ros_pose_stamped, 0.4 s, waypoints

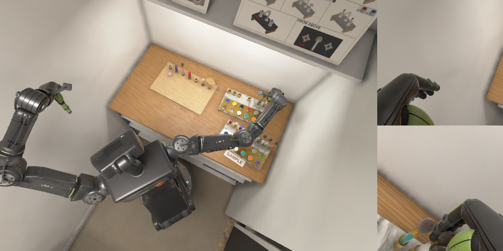R 86 -875 124, 0 -2 -100, 60 -80 1, 3, tips 15 36 124, 24 52 125, 5 54 125, -10 43 56, -22 42 51. L 399 128 535, 0 0 -100, -100 0 0, 96, tips 15 12 123, 21 -106 124, 4 -106 125, -13 -107 122, -28 -104 102. Base. Camera -180 -152 1304, 28 -15 -95, -48 -88 0
right_pose: {position: {x: 0.0862, y: -0.8753, z: 0.1242}, orientation: {x: 0.948, y: 0.319, z: -0.002, w: 0.008}}
right_gripper: {position: 0.0026}
right_thumb: {thumb_x: 0.0152, thumb_y: 0.0357, thumb_z: 0.1236}
right_index: {index_x: 0.0237, index_y: 0.0525, index_z: 0.1255}
right_middle: {middle_x: 0.0053, middle_y: 0.0540, middle_z: 0.1249}
right_ring: {ring_x: -0.0099, ring_y: 0.0426, ring_z: 0.0555}
right_little: {little_x: -0.0218, little_y: 0.0417, little_z: 0.0509}
left_pose: {position: {x: 0.3995, y: 0.1283, z: 0.5352}, orientation: {x: 0.706, y: -0.708, z: 0.002, w: 0.001}}
left_gripper: {position: 0.0960}
left_thumb: {thumb_x: 0.0150, thumb_y: 0.0120, thumb_z: 0.1231}
left_index: {index_x: 0.0211, index_y: -0.1056, index_z: 0.1242}
left_middle: {middle_x: 0.0040, middle_y: -0.1062, middle_z: 0.1253}
left_ring: {ring_x: -0.0125, ring_y: -0.1069, ring_z: 0.1215}
left_little: {little_x: -0.0281, little_y: -0.1044, little_z: 0.1022}
base: {forward: 0.0000, left: 0.0000, turn_left: 0.000}

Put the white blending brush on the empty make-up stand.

right_pose: {position: {x: 0.0860, y: -0.8752, z: 0.1258}, orientation: {x: 0.948, y: 0.319, z: -0.002, w: 0.007}}
right_gripper: {position: 0.0047}
right_thumb: {thumb_x: 0.0151, thumb_y: 0.0333, thumb_z: 0.1237}
right_index: {index_x: 0.0239, index_y: 0.0549, index_z: 0.1254}
right_middle: {middle_x: 0.0053, middle_y: 0.0561, middle_z: 0.1249}
right_ring: {ring_x: -0.0101, ring_y: 0.0424, ring_z: 0.0556}
right_little: {little_x: -0.0214, little_y: 0.0416, little_z: 0.0512}
left_pose: {position: {x: 0.3993, y: 0.1283, z: 0.5352}, orientation: {x: 0.706, y: -0.708, z: 0.001, w: 0.001}}
